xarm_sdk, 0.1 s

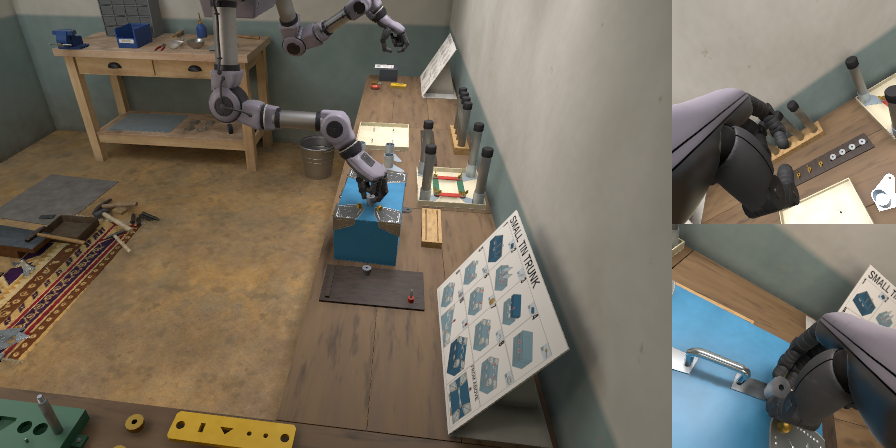R 436 -352 975, -1 1 -100, 97 -25 -1, 18, tips 14 27 124, 22 61 125, 5 59 125, -11 40 65, -27 38 59. L 461 360 1203, 5 0 -100, -100 -8 -5, 7, tips 15 -31 108, 22 -62 109, 5 -43 74, -11 -40 66, -27 -38 59. Base. Camera 493 -1488 1623, -12 83 -55, 99 14 0
right.set_servo_cartesian([436.4, -352.2, 974.9, -179.5, -0.4, 75.6])
right.set_gripper_position(157)
right.move_thumb(14.5, 26.9, 123.9)
right.move_index(21.7, 60.6, 124.9)
right.move_middle(5.0, 58.6, 125.0)
right.move_ring(-11.3, 40.0, 64.8)
right.move_little(-27.0, 37.5, 58.9)
left.set_servo_cartesian([460.6, 359.6, 1202.8, -177.0, -0.1, -85.2])
left.set_gripper_position(64)
left.move_thumb(15.2, -30.6, 108.1)
left.move_index(22.3, -62.4, 109.4)
left.move_middle(5.0, -43.2, 74.0)
left.move_ring(-11.3, -40.3, 65.8)
left.move_little(-27.1, -37.9, 59.4)
base.move(0.0, 0.0, 0.0)

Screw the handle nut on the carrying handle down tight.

right.set_servo_cartesian([436.4, -352.3, 974.9, -179.7, 0.0, 49.6])
right.set_gripper_position(16)
right.move_thumb(16.5, 41.9, 119.9)
right.move_index(20.7, 52.5, 123.0)
right.move_middle(5.0, 51.2, 121.4)
right.move_ring(-11.3, 40.0, 61.8)
right.move_little(-27.0, 37.5, 55.9)
left.set_servo_cartesian([460.7, 359.4, 1202.8, -177.1, -0.1, -85.3])
left.set_gripper_position(65)
left.move_thumb(15.3, -31.3, 108.1)
left.move_index(22.5, -62.6, 109.4)
left.move_middle(5.0, -43.5, 73.5)
left.move_ring(-11.5, -40.2, 65.3)
left.move_little(-27.2, -37.9, 59.5)
